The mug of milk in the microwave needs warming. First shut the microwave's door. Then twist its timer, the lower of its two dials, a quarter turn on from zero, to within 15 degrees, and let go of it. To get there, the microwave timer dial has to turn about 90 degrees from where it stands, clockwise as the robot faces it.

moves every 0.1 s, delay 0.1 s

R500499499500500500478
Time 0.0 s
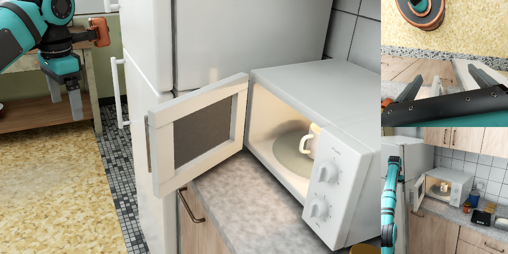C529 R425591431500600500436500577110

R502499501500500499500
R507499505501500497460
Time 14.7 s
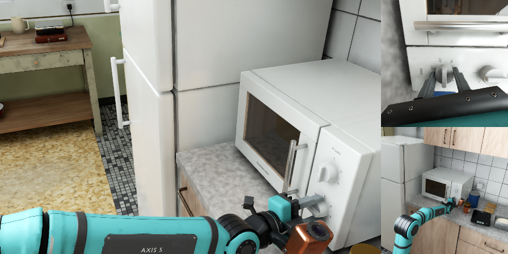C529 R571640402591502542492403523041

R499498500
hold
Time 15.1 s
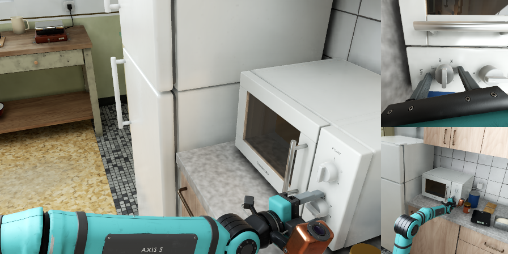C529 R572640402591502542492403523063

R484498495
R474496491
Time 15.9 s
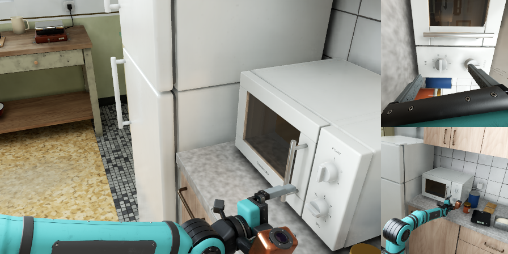C529 R552636395591502542491403522109

R484494495
hold
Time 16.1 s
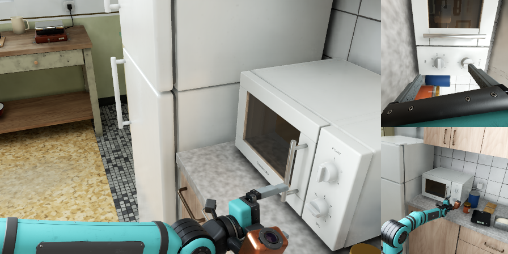C529 R548635394591502542492403522109

R496498499
hold
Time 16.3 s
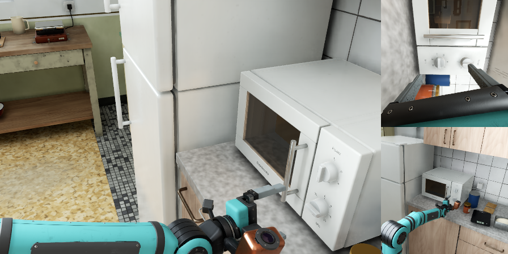C529 R547635393591502542492403522109

hold
hold
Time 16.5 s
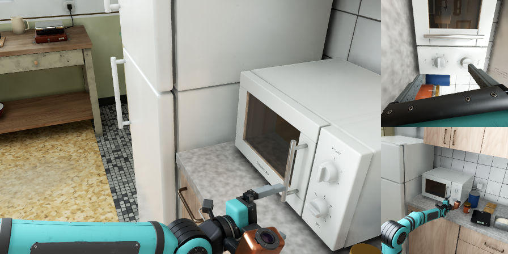C529 R547635393591502542492403522109

hold
hold
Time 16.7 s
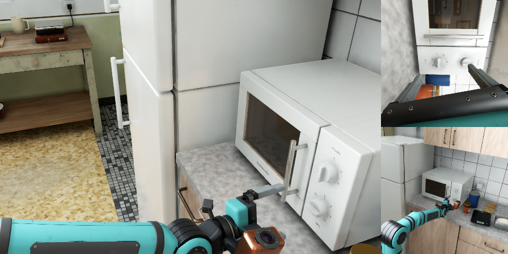C529 R547635393591502542492403522109

hold
hold
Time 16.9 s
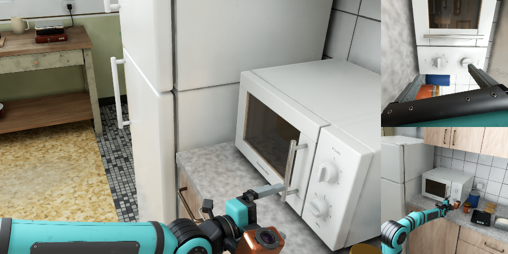C529 R547635393591502542492403522109

hold
hold
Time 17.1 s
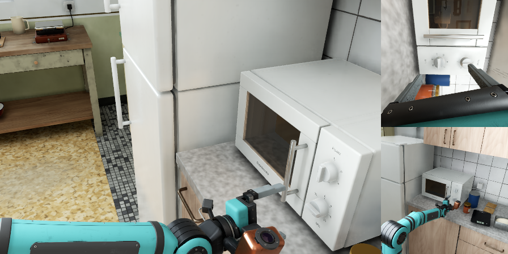C529 R547635393591502542492403522109

hold
hold
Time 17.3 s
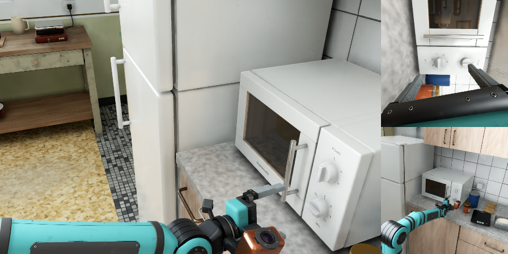C529 R547635393591502542492403522109

hold
hold
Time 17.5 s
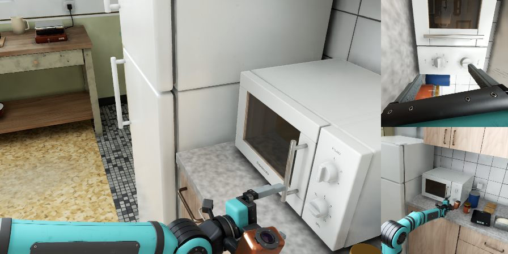C529 R547635393591502542492403522109

hold
hold
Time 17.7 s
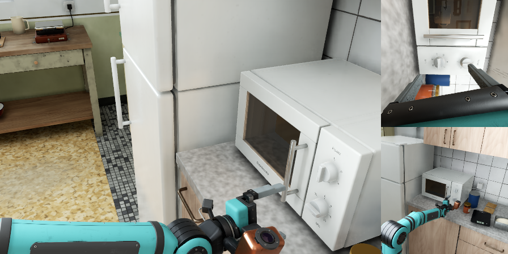C529 R547635393591502542492403522109

hold
hold
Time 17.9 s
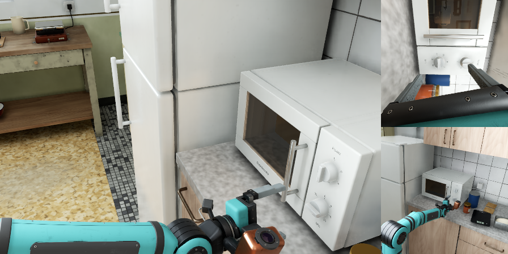C529 R547635393591502542492403522109

done
